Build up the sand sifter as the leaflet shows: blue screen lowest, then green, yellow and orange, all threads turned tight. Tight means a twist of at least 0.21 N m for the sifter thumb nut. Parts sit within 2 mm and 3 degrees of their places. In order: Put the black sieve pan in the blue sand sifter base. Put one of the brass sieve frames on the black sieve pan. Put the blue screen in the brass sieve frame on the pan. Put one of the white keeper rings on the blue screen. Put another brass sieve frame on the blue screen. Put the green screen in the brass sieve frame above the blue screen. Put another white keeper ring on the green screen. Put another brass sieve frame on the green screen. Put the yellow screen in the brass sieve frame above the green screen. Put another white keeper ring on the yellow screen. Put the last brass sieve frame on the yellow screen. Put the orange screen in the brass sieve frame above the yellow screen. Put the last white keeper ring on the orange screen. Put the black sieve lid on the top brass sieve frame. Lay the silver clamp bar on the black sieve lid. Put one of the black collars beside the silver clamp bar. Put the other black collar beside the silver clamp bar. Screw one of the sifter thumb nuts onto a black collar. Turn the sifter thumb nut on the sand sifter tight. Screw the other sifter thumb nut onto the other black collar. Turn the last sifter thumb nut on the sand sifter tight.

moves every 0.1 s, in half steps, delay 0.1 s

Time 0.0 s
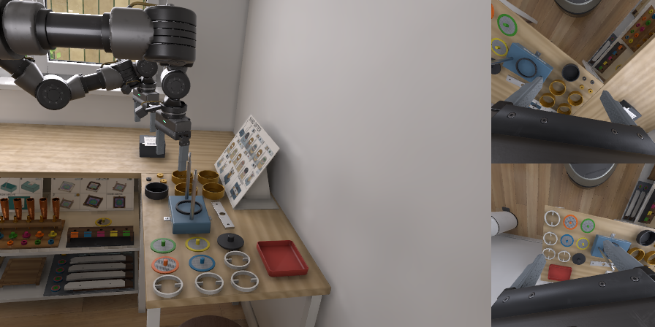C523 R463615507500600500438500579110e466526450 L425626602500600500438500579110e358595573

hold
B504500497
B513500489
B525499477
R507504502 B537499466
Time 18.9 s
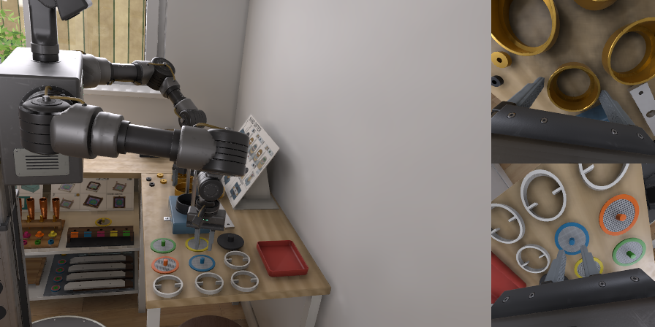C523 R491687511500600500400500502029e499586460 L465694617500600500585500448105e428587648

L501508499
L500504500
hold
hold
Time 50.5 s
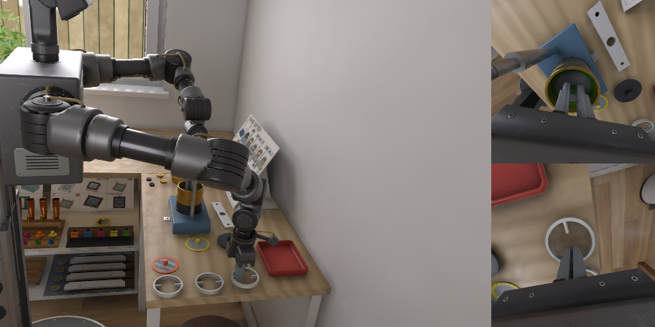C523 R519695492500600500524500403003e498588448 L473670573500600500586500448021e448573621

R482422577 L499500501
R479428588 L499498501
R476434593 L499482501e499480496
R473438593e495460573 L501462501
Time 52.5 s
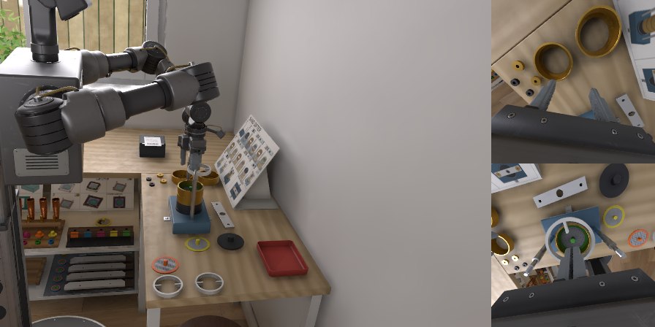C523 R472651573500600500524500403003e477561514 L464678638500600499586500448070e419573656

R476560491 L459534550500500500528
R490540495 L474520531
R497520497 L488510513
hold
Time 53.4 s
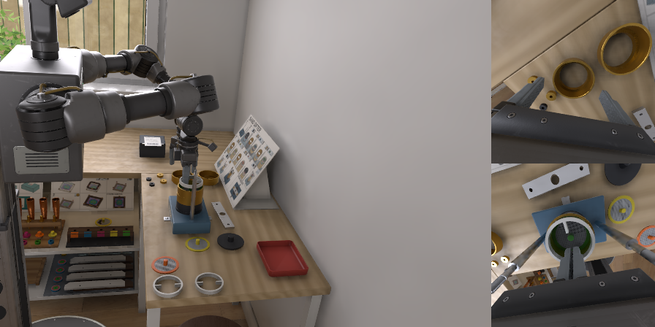C523 R468662571500600500524500403003e477569516 L457684647500600499586500448105e409579662

R500510500
R499510499
R499512499
R500512500
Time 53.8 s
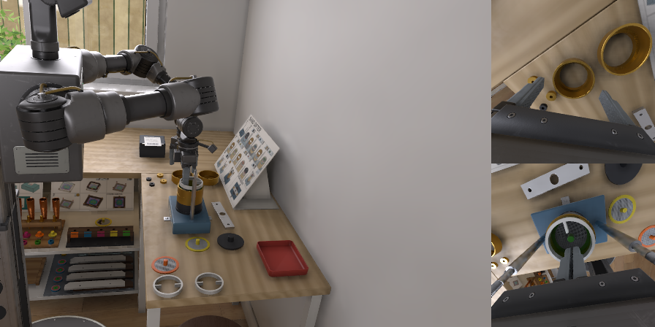C523 R468664572500600500523500403003e477571516 L457684648500600499586500448105e409579662

R500512500
R500512500
R500512500
R500512500
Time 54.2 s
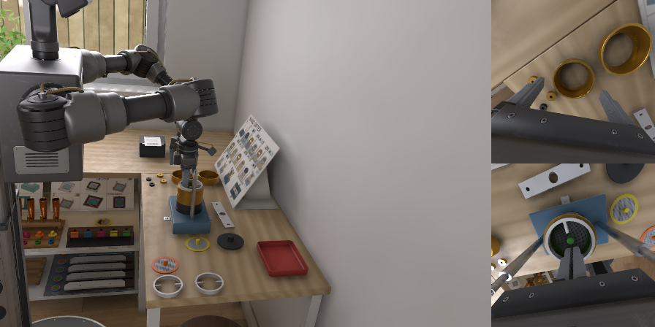C523 R468666572500600500523500403003e477572516 L457684648500600499586500448105e409579662

R500512500
R500512500
R500510500
R499508499
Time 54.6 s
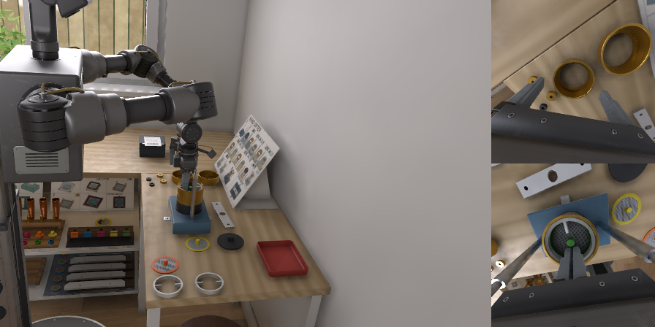C523 R468669572500600500523500403003e477574517 L457684647500600499586500448105e409579662

hold
R499502499
hold
hold
R501502499500500500510 L500518500
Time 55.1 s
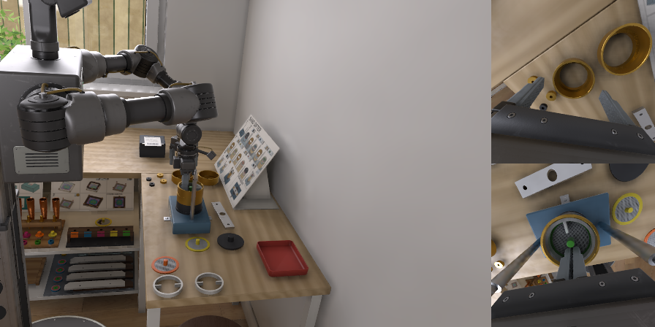C523 R468670572500600500523500403003e477575517 L457684647500600499586500448105e409579662

L501536501
L501548501
L503548500
L500538500
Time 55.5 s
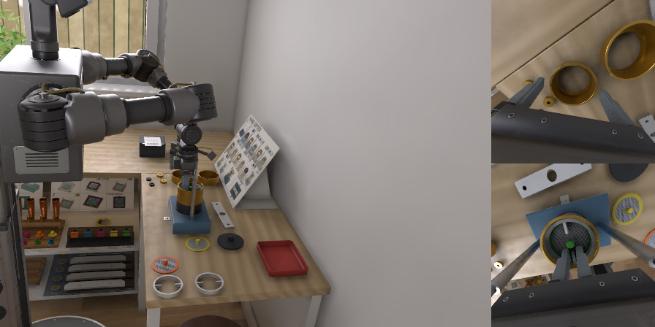C523 R468670572500600500523500403013e477575517 L457690648500600499586500448105e410583662

L499524499501500499476
L500510500
L499506499
hold
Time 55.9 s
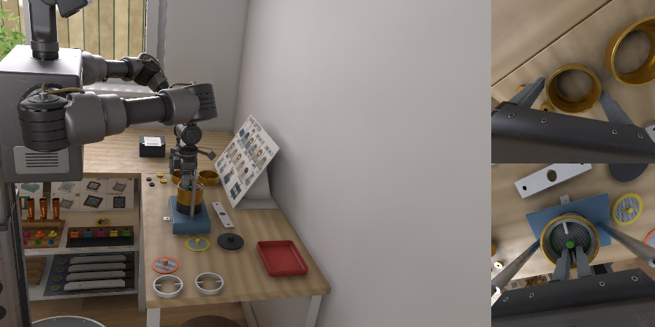C523 R468670572500600500523500403013e477575517 L457696648500600500586500448096e411587661

hold
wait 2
R499482501 L499484499
R499462499 L499464496
R497438484 L495430483
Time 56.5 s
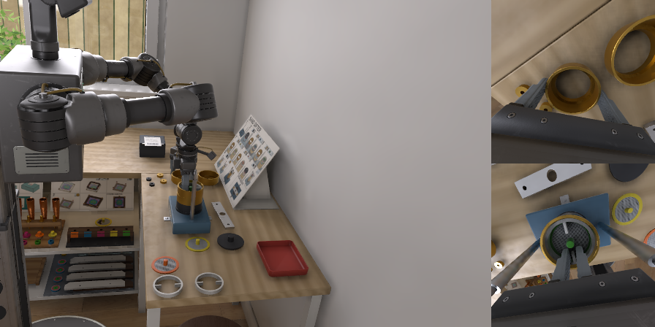C523 R468669572500600500523500403013e477575517 L457695648500600500586500448091e411587661

R494430463 L489408467
R490442431e530446444 L483398448
R486466400e537450427 L480402435
R487490383e542472418 L479408428
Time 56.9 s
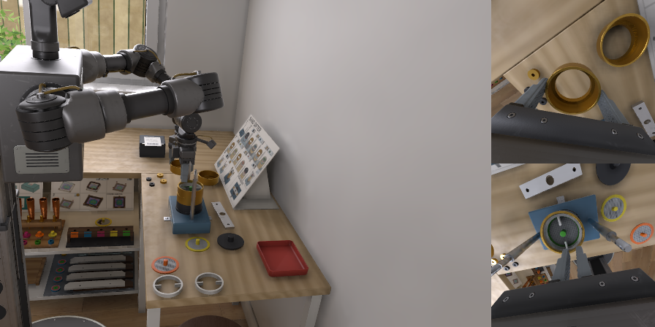C523 R467657565501600501523500403013e481565510 L455679642501600500586499448091e407578663

R489506379499500501500e547490411 L481412421
R489522379e542508415 L481418415
R490528380 L483422414
R493534383 L484424410e536438465
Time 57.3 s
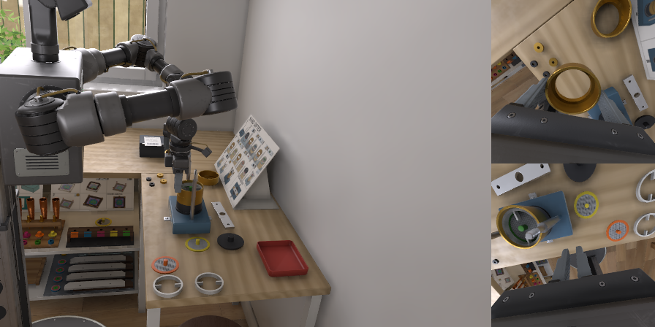C523 R464657542501600501523501403013e489562493 L451662627501600500586499448091e408568662

R496538384499498501503 L488426404e544422453
R497542385 L491430402e547422445
R499546387 L496434399e549434441
R501550390 L504440398e552444435
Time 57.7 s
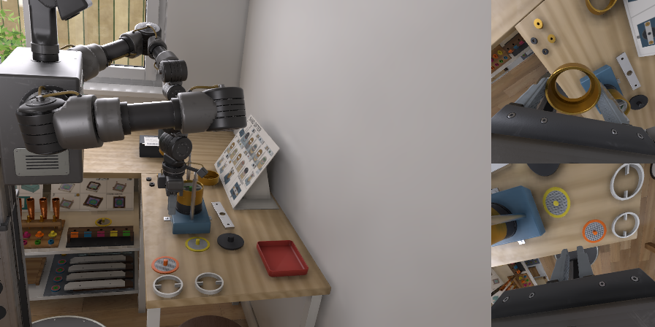C523 R463665518500600500524500403016e496567476 L449647609501600500586499448091e416554654

R501552392 L511446397499498501500e556450424
R504556393 L524458394
R507556396 L541472395
R508556403 L561500409
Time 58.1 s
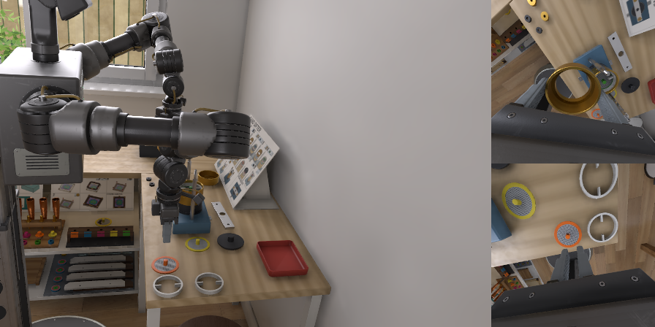C523 R464675497500600500524500403016e499577456 L451636588501600500586500449091e427544639

R507550417 L575528428
R505538439 L578560458
R504524465 L570580483e548558458
R501510486 L552590499e536562474
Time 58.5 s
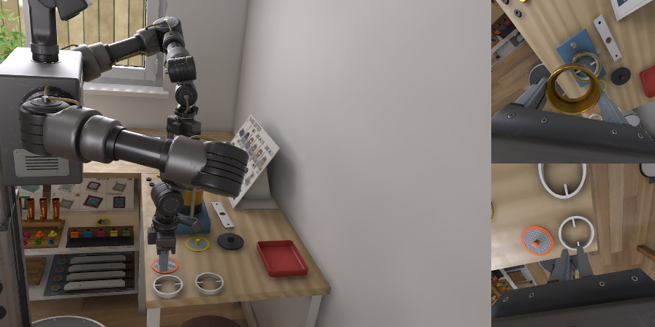C523 R465685480500600500524500403016e497586437 L465640573500600500586500449091e440548624

L532586503
R500500500 L514566504
L505542503
L501520501
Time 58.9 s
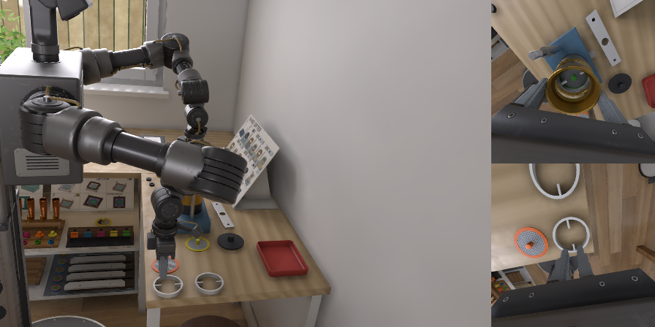C523 R465687478500600500524500403016e496588434 L472657573500600500586500449091e446560620

hold
L499500501
hold
hold
L500500500
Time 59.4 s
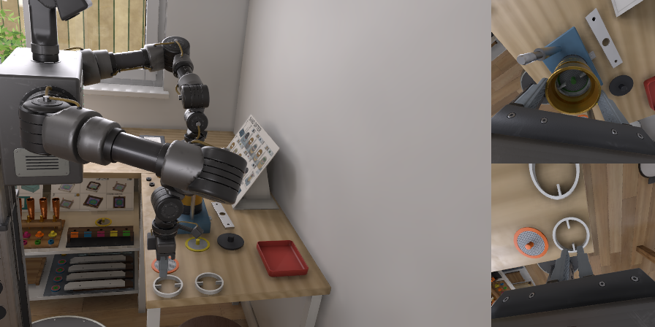C523 R465687478500600500524500403016e496588434 L473659573500600500586500449091e446562621

L500504500
L500508500
L499510501
L499510501
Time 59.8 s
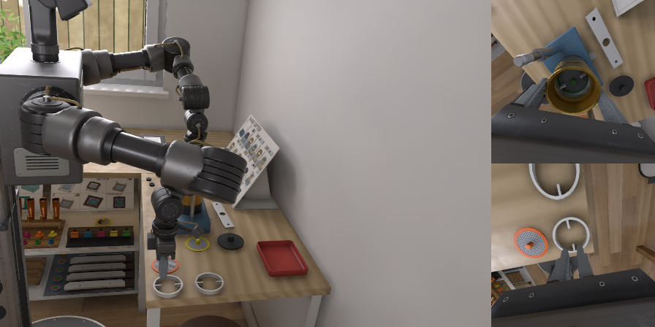C523 R465687478500600500524500403016e496588434 L473661573500600500586500449091e447562620

L500510500
L500510500
L500508500
L500504500
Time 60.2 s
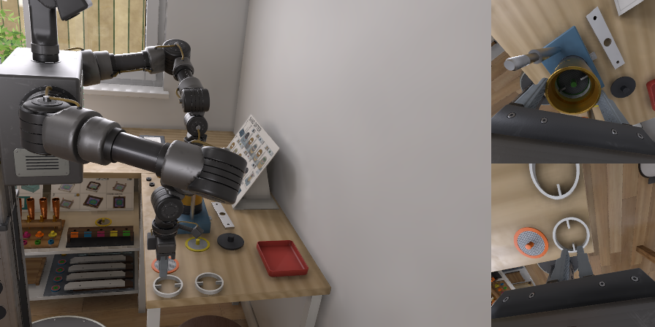C523 R466687478500600500524500403016e496588434 L473663573500600500586500449091e447564620

hold
hold
L500500500500500500511
hold
hold
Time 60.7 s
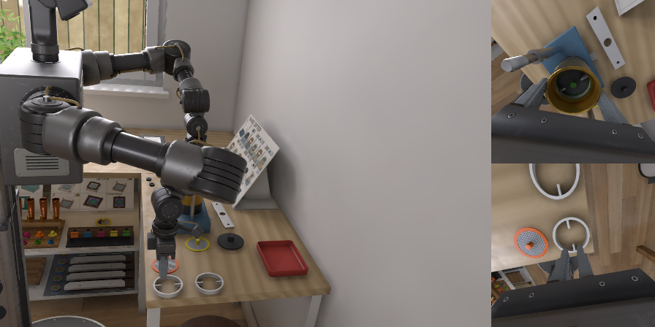C523 R465687478500600500524500403016e496588434 L473663573500600500586500449091e447565620

hold
L500496500
L500482500
L500464497
L501444489
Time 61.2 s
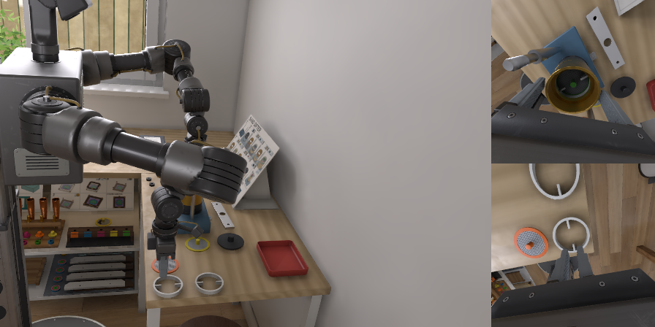C523 R466687478500600500524500403016e496588434 L473662573500600500586500449102e447564620

L503436470
L508444440e512458447
L514464410
L521488396
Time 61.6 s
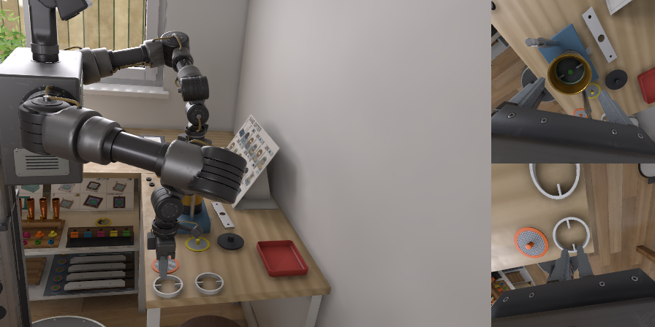C523 R465687478500600500524500403016e496588434 L474651567501600500586499449102e447556616

L523512397
L524538404
L527558415500500500460
L529576430500502500460
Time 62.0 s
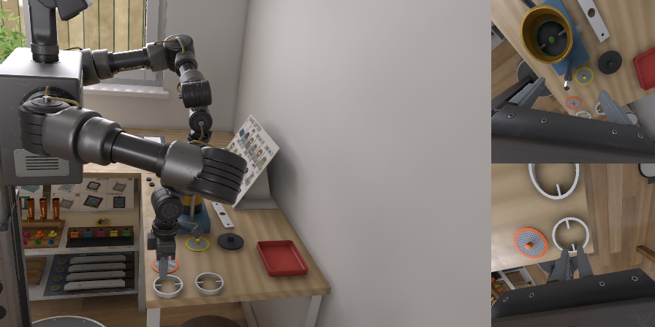C523 R466687478500600500524500403016e496588434 L478652547500600500586500449102e453558598

L527588446500502500460e517564432
L525600465499502499460e512570447
L522600480499500499460
L515594492499500499463
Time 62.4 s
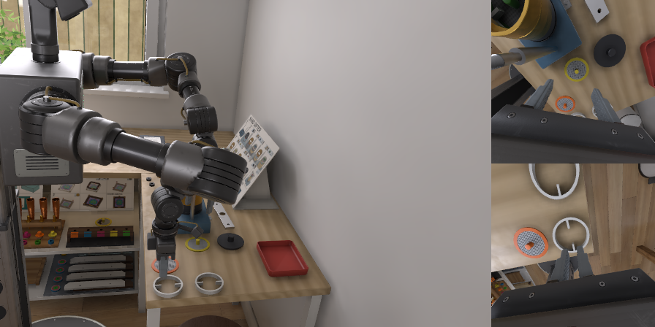C523 R466687478500600500524500403016e496588434 L483666536499600500586501448073e457571583

L509578498
L504556502
L501532501
L501514501
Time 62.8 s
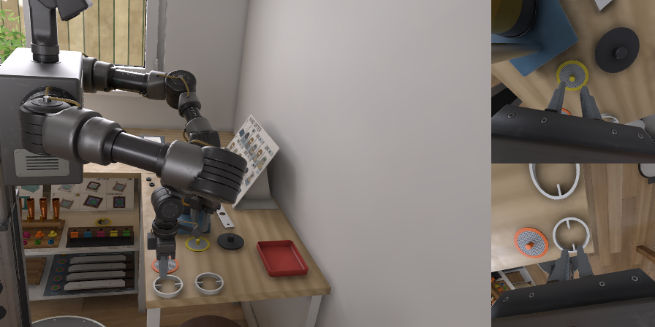C523 R466687478500600500524500403016e496588434 L486684534499600500586501448029e458583578

hold
hold
L497518503
L496534501
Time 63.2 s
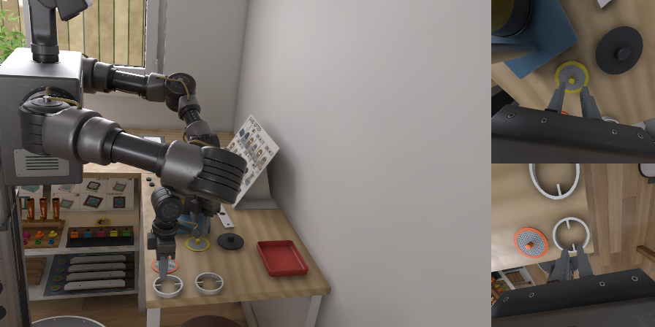C523 R465687478500600500524500403016e496588434 L486687534500600500586500448029e458585578

L496546501
L497546500e496550496
L497538500
L499524501500500500471
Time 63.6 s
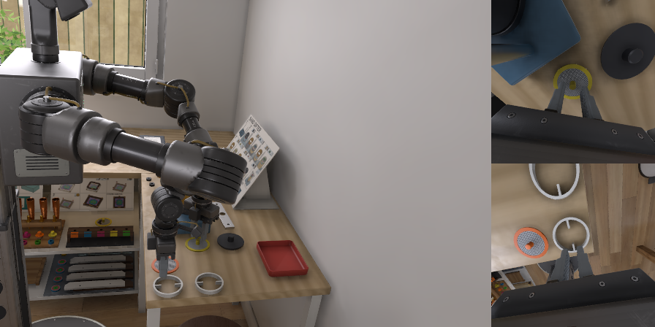C523 R466687478500600500524500403016e496588434 L485695534500600500586500448029e457592577

L501512501
hold
L499502499
hold
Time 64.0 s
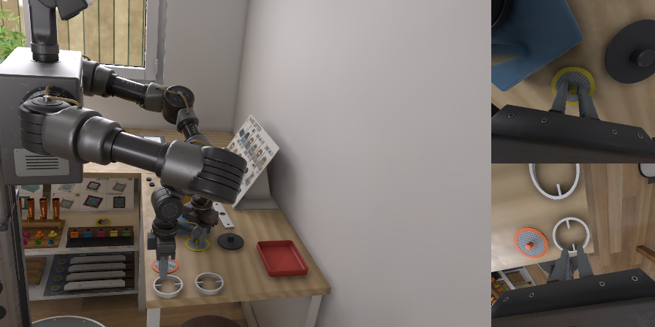C523 R465687478500600500524500403016e496588434 L485698534499600500586500448014e457595577

hold
hold
hold
R496518498 L500482500
R493538498 L501460501
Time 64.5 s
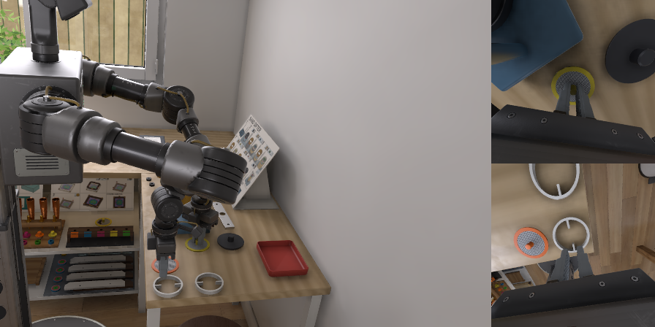C523 R466687478500600500524500403016e496588434 L485698534500600500586500448012e457595577

R492550499e497540505 L511428506
R496550501 L522406513
R499540501 L538396522500500500500
R499526501501500499484 L549398531500502500500
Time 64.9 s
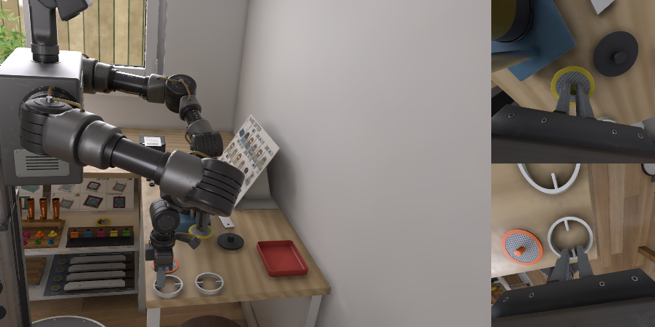C523 R464696478500600500524500403016e495595435 L488683536500600500586500448012e458586580

R500512500 L558404542
R499506499 L561410551500504500500
L554416561500506500500
L541418573500506500500e491436529
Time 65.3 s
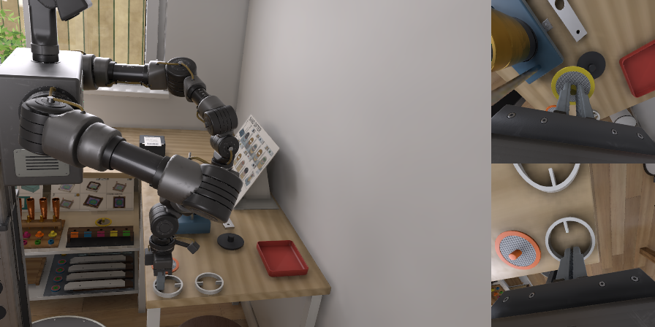C523 R464699478500600500524500403003e495598434 L499664545500600500584500446012e457573583

L513422582500506500500
L482430582500506500500
L446446577
L419462569500504500500
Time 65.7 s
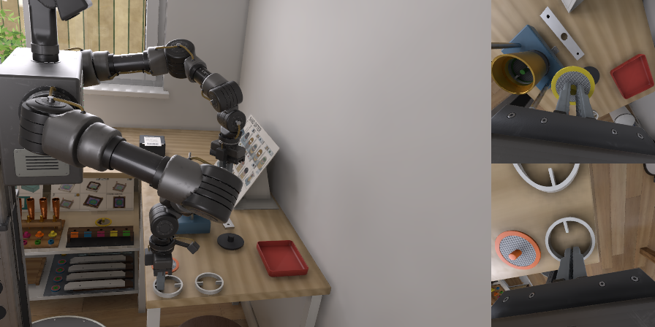C523 R464699478500600500524500403003e494598434 L500649561501600500582499443012e455560594

L400484556
L392502544
L403526529
L421542519e486520542
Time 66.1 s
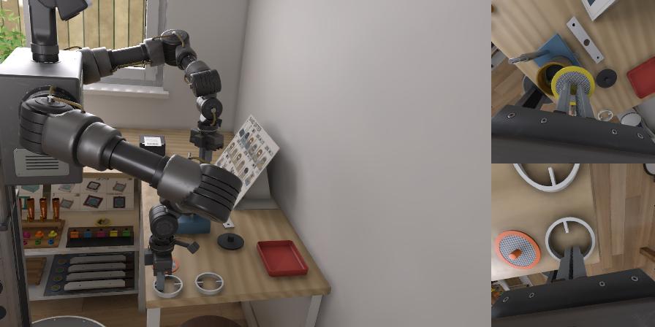C523 R464699478500600500524500403003e494598434 L481647571501600500581499442012e447555615

L453546510
L480536504
L497522500
hold
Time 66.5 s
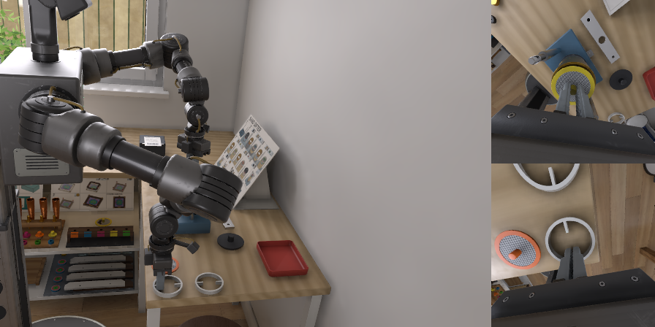C523 R464699478500600500524500403003e494598434 L472654573500600500581500442012e445559622

hold
L499498499
hold
L500500500
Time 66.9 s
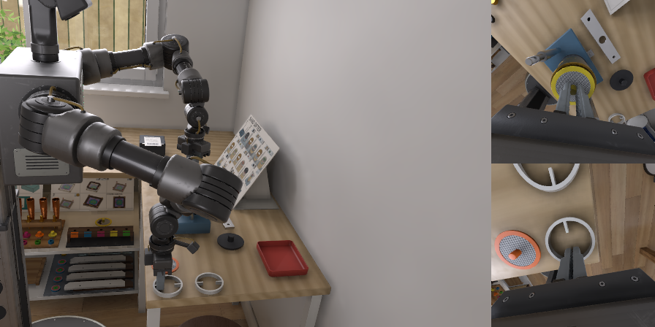C523 R464699478500600500524500403003e494598434 L472655573500600500581500442012e446560622

L501504499
L501508499
L500510500
L500512500
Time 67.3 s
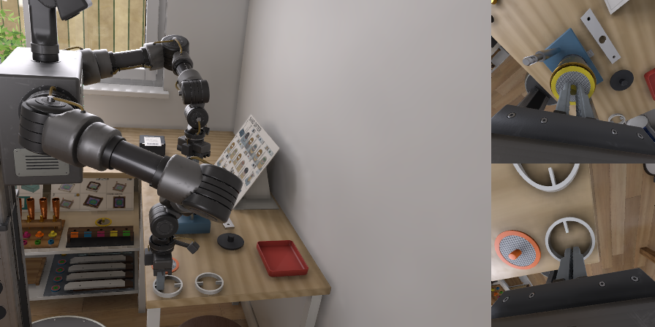C523 R464699478500600500524500403003e494598434 L473656573500600500581500442012e446561621

L500512500
L500512500
L500512500
L500512500
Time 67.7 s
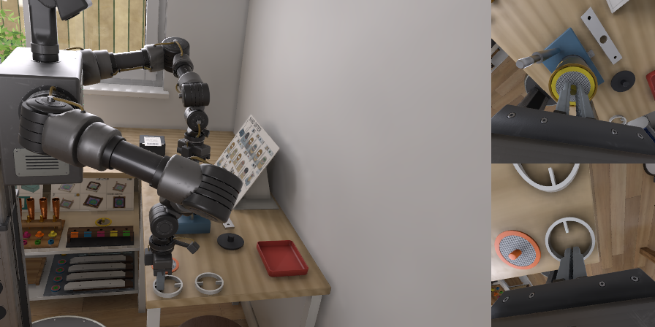C523 R464699478500600500524500403003e494598434 L473658573500600500581500442012e446562621

L500512500
L499512501
L499512501
L500512500
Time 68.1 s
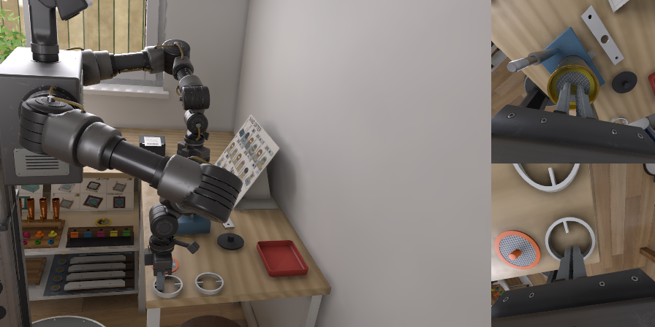C523 R464699478500600500524500403003e494598434 L473661573500600500581500442012e447564621

L500510500
L500508500
L500504500
hold
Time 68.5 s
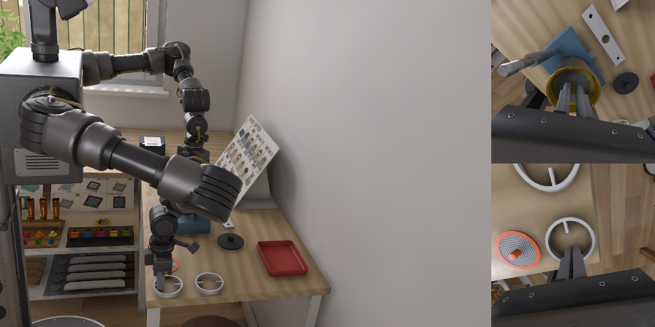C523 R464699478500600500524500403003e494598434 L473663573500600500581500442012e447566621

hold
R500482500 L500500500500500500512
R497460505
R490432528
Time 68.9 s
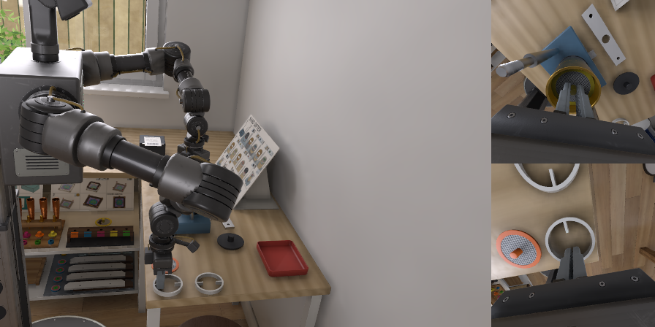C523 R464697478500600501524500403003e495597434 L473663573500600500581500442013e447566621

R480416550
R474408568e523418611
R472410578 L499498501
R471414585 L500482500
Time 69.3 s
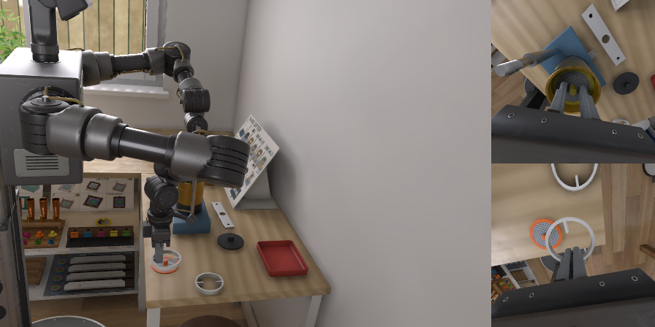C523 R460680488501600501524501403003e498585446 L473663573500600500581500442024e447566621

R469418586499500501500 L501464501
R470420587 L508446509
R473422590 L518436524
R477424595 L537446550500502500500e481458517
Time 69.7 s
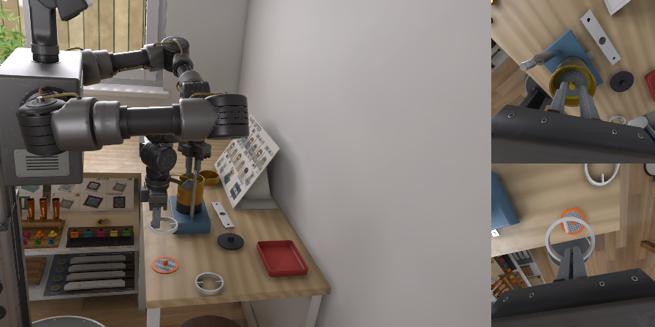C523 R455664505500600500524500403003e497568470 L474655574500600500581500442024e446562622

R481428597 L550468578e478472527
R484430600 L553492597500504500500
R485434601 L547510602500504500500
R489436606e457446560 L539524604500504500500
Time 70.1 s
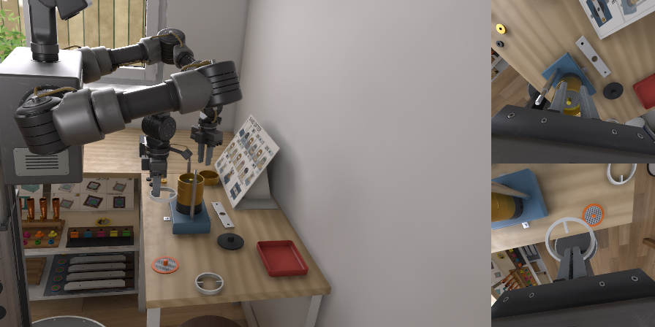C523 R451649525500600500524500403003e490554485 L483650590500600500580500440024e442556627

R495440606e455452558 L532532605500504500500
R502448611 L525538606501506499500
R511458613 L519544603501506499500
R527476612 L512550601
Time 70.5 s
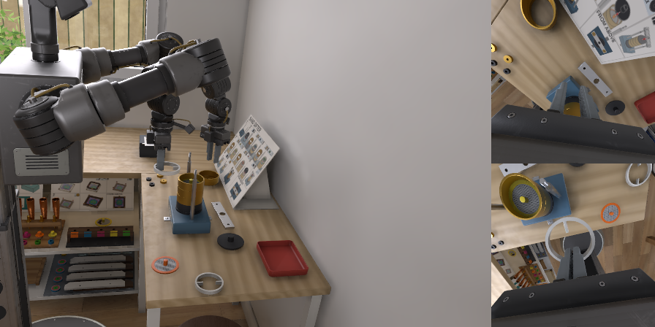C523 R450638546500600499524500403003e481544498 L489656611500600500578500437024e438561634

R541498607 L506554601501504499540
R557528591 L499558599501504499540
R566556572 L494560596501504499540e484548527
R564576545 L488562596500504500540e483554529
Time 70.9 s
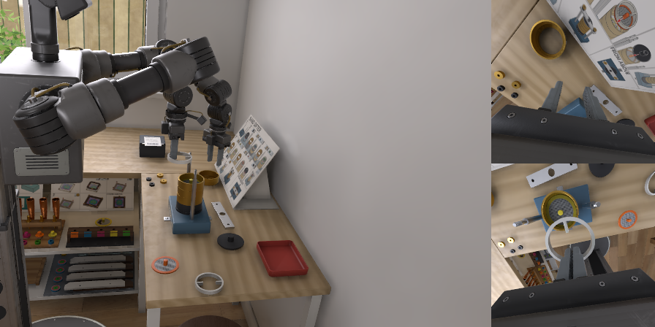C523 R459639567499600499524499403003e474546510 L490667631500600500576500435047e436568639

R551580524 L484562591500502500540e483558529
R531566508 L481558581501500499536e481552524
R513546499 L479552567501500499500e483544517
R503522497 L483536547
